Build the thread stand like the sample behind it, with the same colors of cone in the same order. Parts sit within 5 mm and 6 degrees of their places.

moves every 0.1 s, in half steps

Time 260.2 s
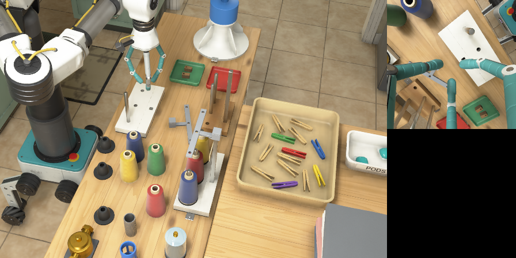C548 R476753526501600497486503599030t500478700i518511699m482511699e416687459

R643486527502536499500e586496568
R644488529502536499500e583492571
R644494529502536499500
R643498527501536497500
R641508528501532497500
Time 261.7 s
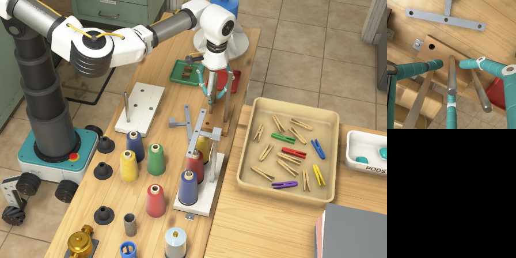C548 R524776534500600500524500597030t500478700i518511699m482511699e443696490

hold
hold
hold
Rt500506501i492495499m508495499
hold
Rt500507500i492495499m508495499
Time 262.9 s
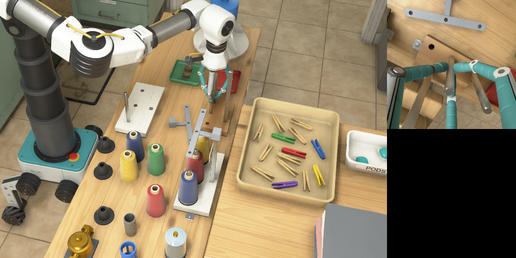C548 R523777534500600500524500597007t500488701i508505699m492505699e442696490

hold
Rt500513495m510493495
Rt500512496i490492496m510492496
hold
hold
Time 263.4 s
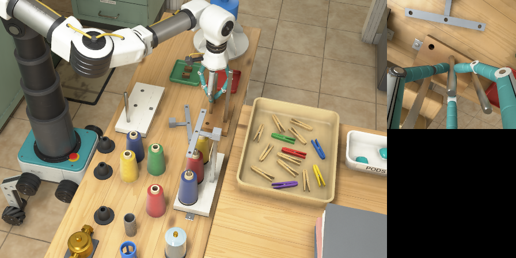C548 R523777534500600500524500597007t500490700i508506699m492506699e442696490

R499466503
R493436503500502500500
R461418504500508500500
R420422509500516500500
R384442510500524500500e449490423
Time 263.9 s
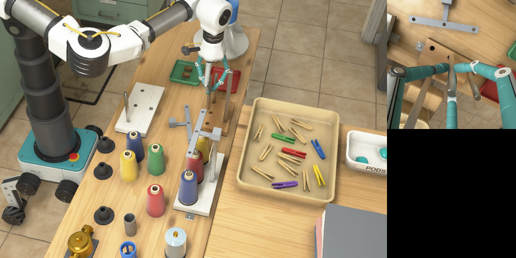C548 R519767534500600500528500596007t500490700i508506699m492506699e440693486

R364458513500530500500e439498418
R351474514501536502500
R347484515501540502500
R346490516501540502500
R346494516501540502500
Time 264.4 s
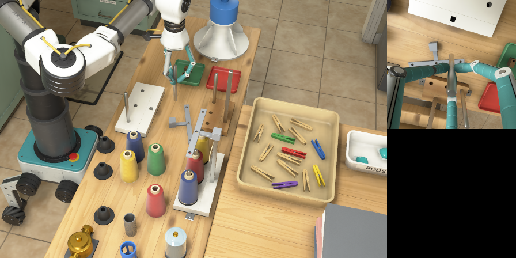C548 R491761537501600500550499587007t500490700i508506699m492506699e427694470

R346500518501538502500
R352506516501534502500
R377520515499528503500
R407534510499520503500
R445542508e471516485
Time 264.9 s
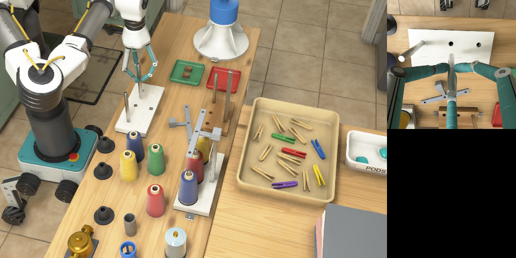C548 R464764540501600500568500574007t500490700i508506699m492506699e416699463

R472540506501506502500
R489528504501502502500
hold
hold
R499500503
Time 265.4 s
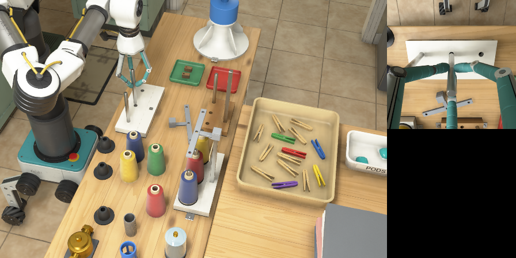C548 R461769540500600500569500572007t500490700i508506699m492506699e414700462

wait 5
R499500503
R499504503
R498510501
R498512501
R498512501
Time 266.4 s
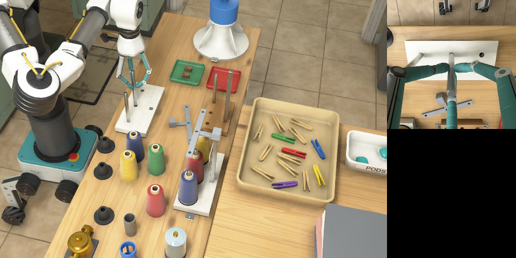C548 R461771540500600500569500572007t500490700i508506699m492506699e413701462

R499512503
R499514503
R498514505
R497514503
R499512503
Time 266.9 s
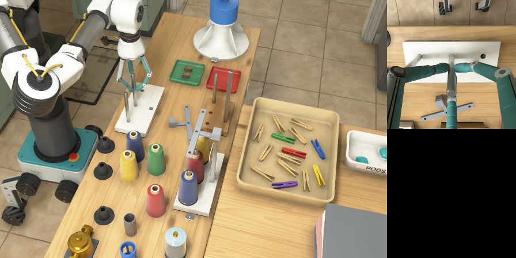C548 R461774540500600500569500572007t500490700i508506699m492506699e413703463

R499512503
R499512503
R499510503
hold
hold
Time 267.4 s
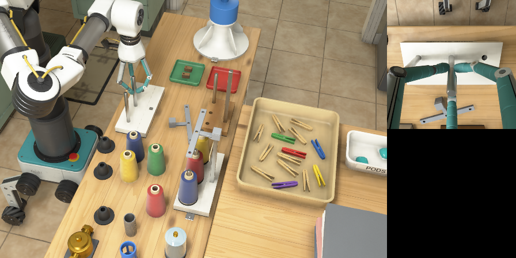C548 R461777540500600500569500572007t500490700i508506699m492506699e413704463

hold
hold
Rt500501500i495496498m505496498
R498500501t500501500i499499500m501499500
R498498501t500500499i501501500m499501500
R497494503t500500499i501501500m499501500
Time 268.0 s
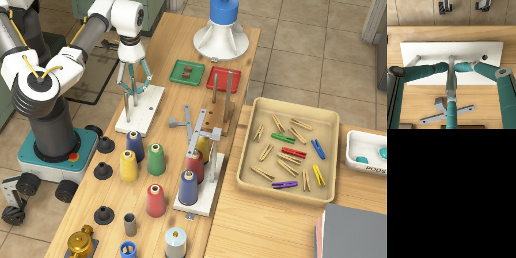C548 R461777540500600500569500572010t500488700i509507699m491507699e412704463

R497478503t500499500i502501500m498501500
R499454503t500498500i502501500m498501500
R499422503t500492500i507503500m494503500
R503400503500498500500t500491499i508504500m492504500
R528394506500488500500t500493500
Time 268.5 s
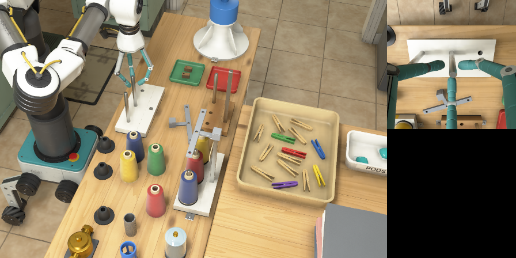C548 R461765540500600500569500572027t500480699i517511699m484510699e414700462

R557406508500478500500i503501500
R583430511500466500500
R599454513500458500500
R601472513498454501500
R599482513500452500500
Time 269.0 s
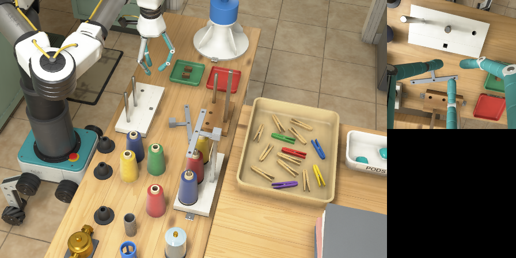C548 R478753542500600500549500587031t500478700i519511699m482511699e424693467

R597488512500452500500
R594490511499452498500
R592492512499450498500e543478539
R590492511499450498500
R592492512499450498500
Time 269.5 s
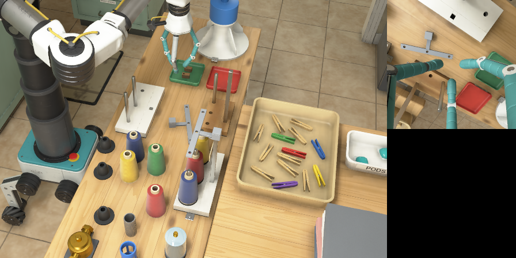C548 R498752543499600500517500599031t500478700i519511699m482511699e434689476

R592496512499452498500
R599496512499452498500
R603502512499452498500
R610512514501452497500
R608530514501454497500
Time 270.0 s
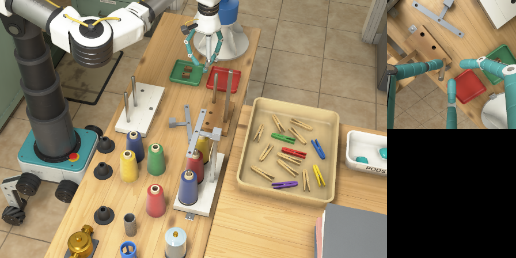C548 R518753545499600500483499599031t500478700i519511699m482511699e444686489

R579566511499468498500
R543596507499482498500
R514606503
R502596499e494542511
R498574501
